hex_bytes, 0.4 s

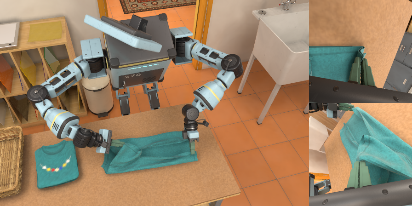R -165 1151 752, 78 58 22, -12 49 -87, 1. L 193 1201 742, 9 83 -54, 12 -55 -83, 4. Base. Camera 2048, 0 75 67, 100 0 0

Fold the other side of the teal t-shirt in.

7077ED8A18807DC4C6FF07FF79B81D75180C7E7F8F800800800
